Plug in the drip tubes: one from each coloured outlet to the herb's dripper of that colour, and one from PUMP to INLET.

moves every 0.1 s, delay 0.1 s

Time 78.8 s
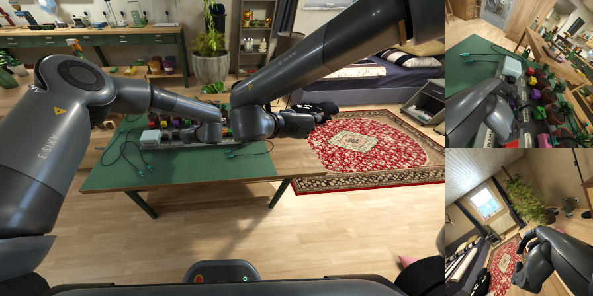C548 R559570345541535584589502455005t517531607i525562609m506544575r487540566e565494286 L463619385493547588593471523000t519466607i525445609m506455563r486457557e440535310 E499547

hold
L502509498499500500500
L502507499
hold
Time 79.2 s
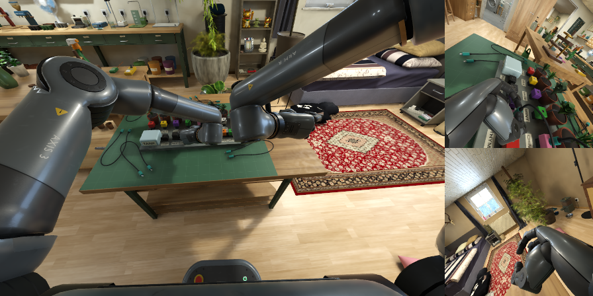C548 R559570345541535584589502455005t517531607i525562609m506544575r487540566e565494286 L463620385493547588593471523000t519466607i525445609m506455563r486457557e440536310 E499547

hold
L501504499t502486495
L501503499
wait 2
L501502499t501490497i499513491
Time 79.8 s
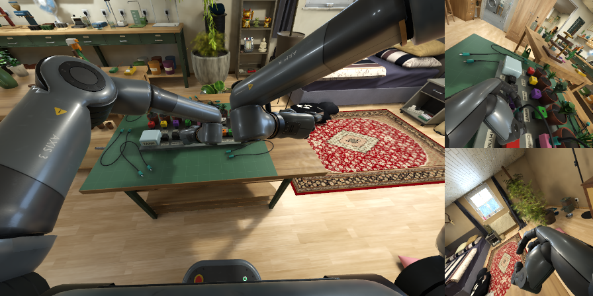C548 R559570345541535584589502455005t517531607i525562609m506544575r487540566e565494285 L463620384493547588593471523000t519466607i525445609m506455563r486457557e440535309 E499547

Lt501496499i500505497
L501501500t500501500i500499500
Lt500501500i500499500
Lt500502500i500498500
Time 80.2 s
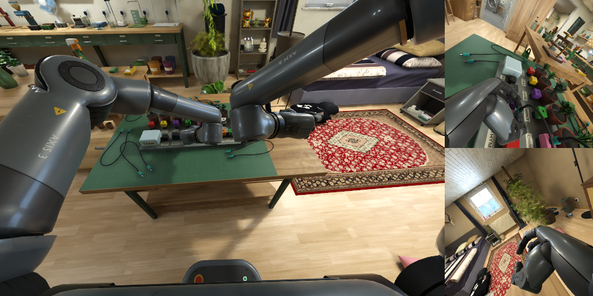C548 R559570345541535584589502455005t517531607i525562609m506544575r487540566e565494285 L463620384493548588593471523002t519468607i525443609m506455563r486457557e440535309 E499547

L500500500t500502500i500498500
L500498500t500504501i500497500
L500497501t500503500i500497500
L499498500t500501500i501496500m500501505r500502504
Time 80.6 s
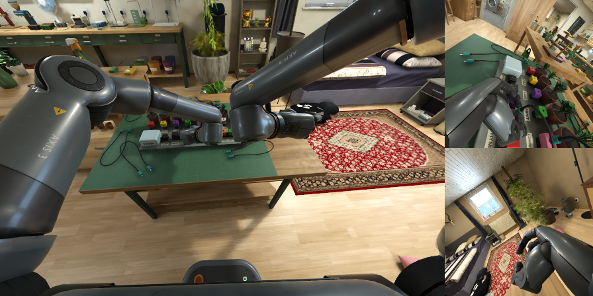C548 R559570345541535584589502455005t517531607i525562609m506544575r487540566e565494285 L463620384493548588593471523007t518471608i525440609m506455563r486457557e440535309 E499547

L499499500t499499500m500500506r500502506
Lm500500506r500502507
L501500500m500500506r500501505
L501500500499500500500m500501505r500500504
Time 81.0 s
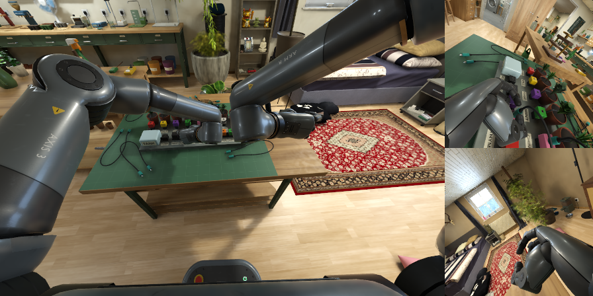C548 R559570345541535584589502455005t517531607i525562609m506544575r487540566e565494285 L463619384493548588593471523008t518471607i525437609m506455570r487460563e440535309 E499547

L501499500496502500500m500501504
L500498500493503499500
L500498500495502499500m500500501r500500501
hold
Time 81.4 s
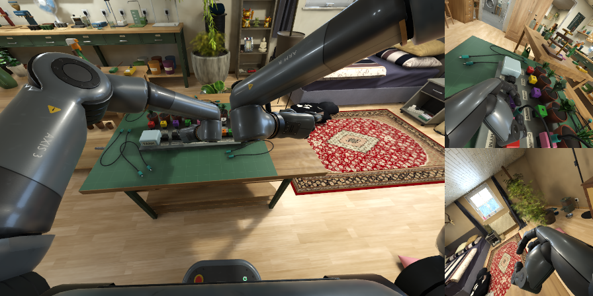C548 R559570345541535584589502455005t517531607i525562609m506544575r487540566e565494285 L463619384496553584593472523007t517470608i525437609m506457574r487459566e438534308 E499547

hold
Lt500498500i500503500
Lt500495500i500505500
Li500505500
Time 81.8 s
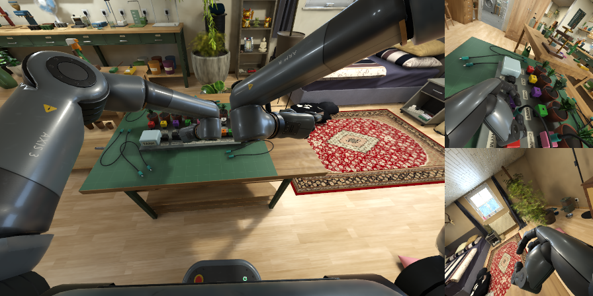C548 R559570345541535584589502455005t517531607i525562609m506544575r487540566e565494285 L463619384496554584593472523005t518469608i525439609m506456575r487459567e438534308 E499547

Li500505500
Lt500502500i500501500
Lt501496497i500505496m500500499r500500499
Lt501489494i499511493m500500497r500500497
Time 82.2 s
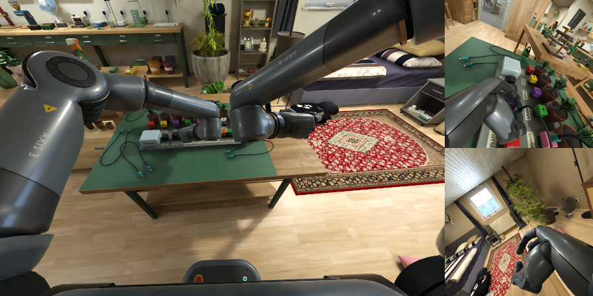C548 R559570345541535584589502455005t517531607i525562609m506544575r487540566e565494285 L463619384496554584593472523002t517468608i525442609m506456575r487459567e438534309 E499547

Lt502484492i499514491
Lt503486493m500500497r500500497
Lt503485493i499515491m500500497r500500497
Lm500500497r500500497
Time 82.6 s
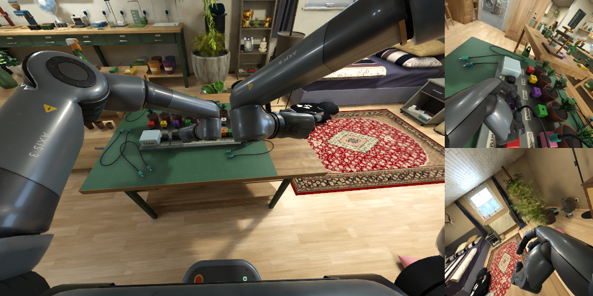C548 R559570345541535584589502455005t517531607i525562609m506544575r487540566e565494285 L463619384496554584593472523000t516465606i525443608m506456571r487459563e438534309 E499547

Lt504486494m500500497r500500497
Lm500500497r500500497
hold
L500501500500500501500i499515490m500500497r500499498
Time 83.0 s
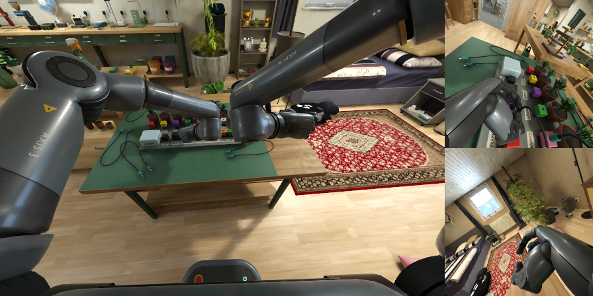C548 R559570345541535584589502455005t517531607i525562609m506544575r487540566e565494285 L463619384496554584593472523000t516465606i525444609m506456567r487459559e438534309 E499547

L501501499502500503500
L502501499503501506500
Lm500499498r500499498
L501501499501500502500
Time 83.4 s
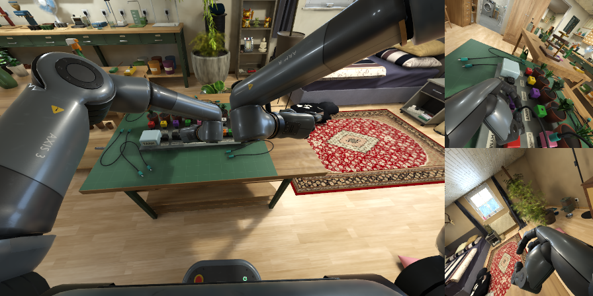C548 R559570345541535584589502455005t517531607i525562609m506544575r487540566e565494285 L463619384494551586595477521000t516465606i525444609m506456564r487458557e440534309 E499547

hold
hold
Lt505483491i499518487
Lt506475485i498524480r500500501
Li498524479
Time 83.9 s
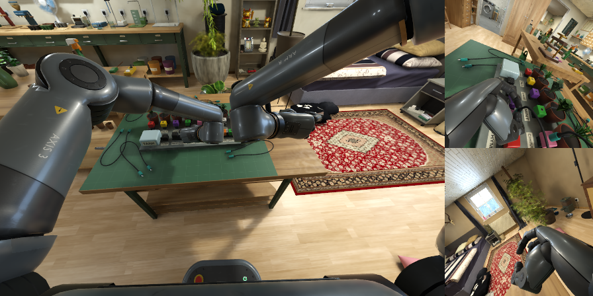C548 R559570345541535584589502455005t517531607i525562609m506544575r487540566e565494285 L464619384493550586595477521000t516465606i525444609m506455563r486458556e441534309 E499547

Lt507473484i498526478
L499504499r500499500
L498508498
L497511497
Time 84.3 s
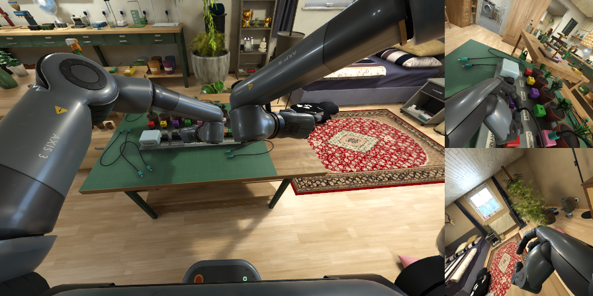C548 R559570345541535584589502455005t517531607i525562609m506544575r487540566e565494285 L464619384493550586595477521000t514464606i525445609m506455563r486457557e441535309 E499547

L497514497
R498501502 L497516496
L497518496
hold
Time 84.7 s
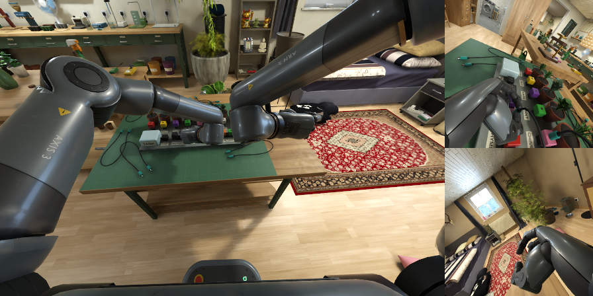C548 R559570345541535584589502455005t517531607i525562609m506544575r487540566e565494286 L463620385493549587595477521000t514464606i525446609m506455563r486457557e441536310 E499547

hold
hold
R499500502 L499507498499500500500t506479488i499520484
L500502499500500500500t502492497i500508496
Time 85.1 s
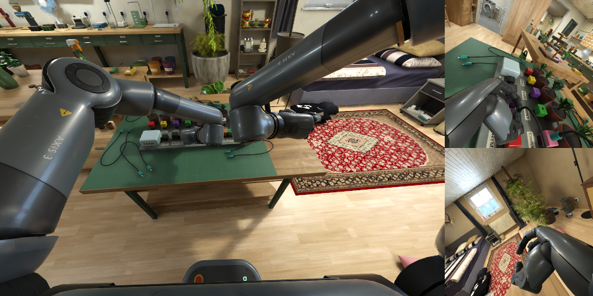C548 R559570345541535584589502455005t517531607i525562609m506544575r487540566e565494286 L463620385493549587595476521000t515464606i525445609m506455563r486457557e441536310 E499547

L500500500t500501500i500499500
R501500500 L501500500t500501500
R501500500 L501500499t500502500i500498500
L501499496t500502500i500498499
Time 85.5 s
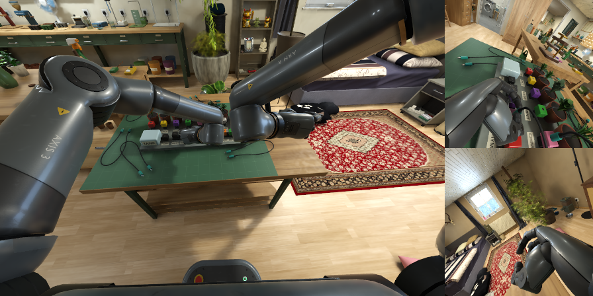C548 R559570345541535584589502455005t517531607i525562609m506544575r487540566e566494285 L464620384493549587595476521000t514466606i525444610m506455563r486457557e441535309 E499547

L501496492t500504500i500497499
L501492489t500502500
L501487485t501500501i500496500m500501504r500502504
L502483483t502499501m500500506r500502506
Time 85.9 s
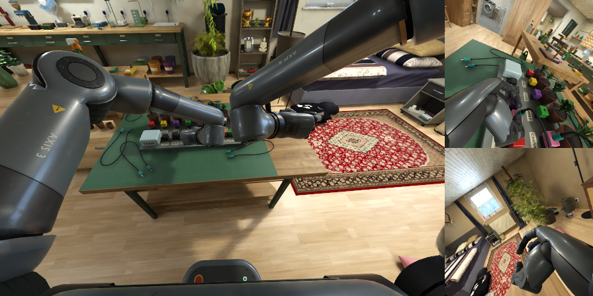C548 R559570345541535584589502455005t517531607i525562609m506544575r487540566e565494285 L464617380493549587595476521005t514469606i525440609m506455563r486457557e440531308 E499547

L501488489t502500501i500499500m500500506r500502507
L500496497m500500506r500501505
L500500500t501500500m500500505r500501504
Lt501500500m500500504
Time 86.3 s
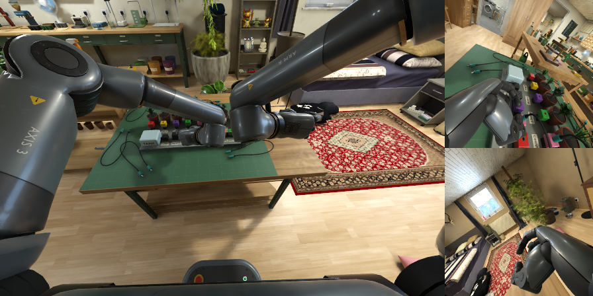C548 R559570345541535584589502455005t517531607i525562609m506544575r487540566e565494285 L464613376493549587595476521005t516469608i525438609m506456571r487459565e439529307 E499547

L499499499
L494492493500497501500e500492497
L489484487500495502500m500500501
L484478481500493503500
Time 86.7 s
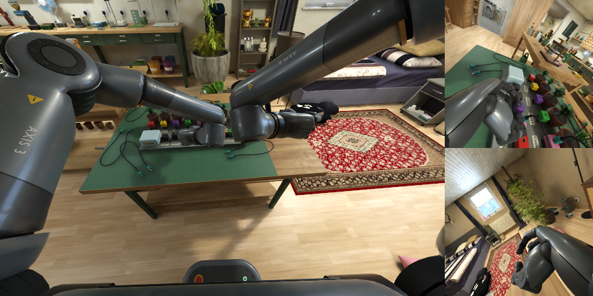C548 R559570345541535584589502455005t517531607i525562609m506544575r487540566e565494285 L463611374490549587595477523005t517469608i525438609m506456574r487460566e438525306 E499547

L480474476499491504500
L478473473499490505500
L477475472499490505500
L477477470498490505500
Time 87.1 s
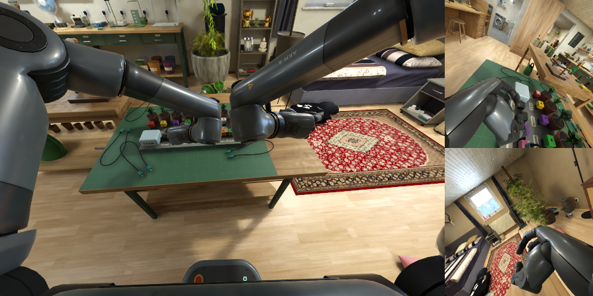C548 R559570345541535584589502455005t517531607i525562609m506544575r487540566e566494285 L455601365478549585593483534005t517469608i525439609m506456575r487460566e434519303 E499547

L476479469497490505500
L476481468497490505500
L477484468497490505500
L480488472497491504500
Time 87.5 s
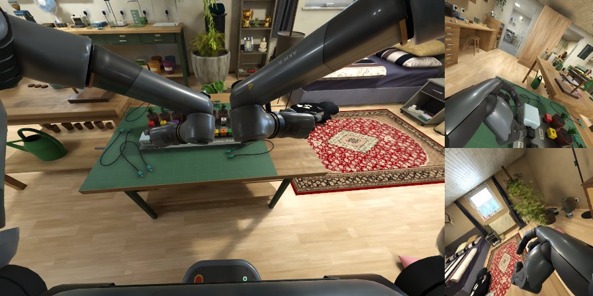C548 R559570345541535584589502455005t517531607i525562609m506544575r487540566e565494285 L443591350462550578587491548005t517469608i525439609m506456575r487460566e426511296 E499547

L485492478497493503500
L492496487498495502500
L497499496
hold
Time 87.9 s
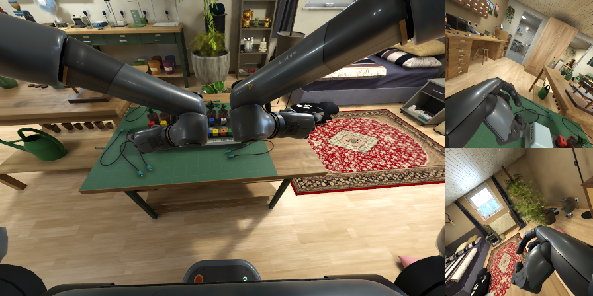C548 R559570345541535584589502455005t517531607i525562609m506544575r487540566e566494285 L437588342453551573583496556005t517469608i525439609m506456575r487460566e424509294 E499547

hold
B501500500
B509500500
B524500500
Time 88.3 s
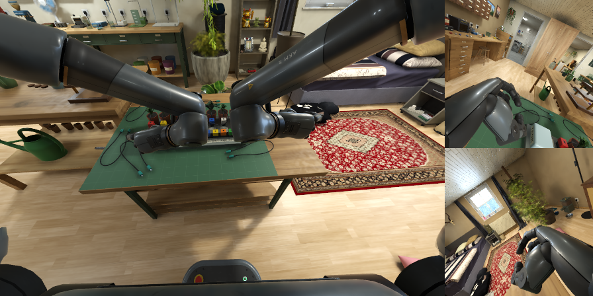C548 R559570345541535584589502455005t517531607i525562609m506544575r487540566e565494287 L437588342453550572583497556005t517469608i525439609m506456575r487460566e423510295 E499547

B540500497
B549499491
B552499491
B546498492
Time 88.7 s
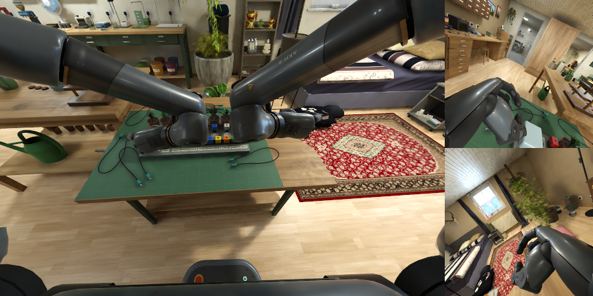C548 R559570345541535584589502455005t517531607i525562609m506544575r487540566e566494285 L437588342453550573583496556005t517469608i525439609m506456575r487460566e424510294 E499547

B534498493
B518498495
hold
hold
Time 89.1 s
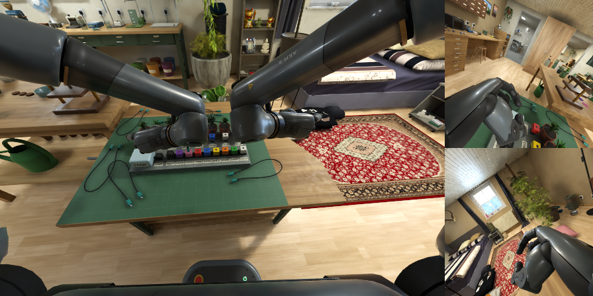C548 R559570345541535584589502455005t517531607i525562609m506544575r487540566e566494284 L437588341453551572583497556005t517469608i525439609m506456575r487460566e424509293 E499547

hold
hold
hold
hold
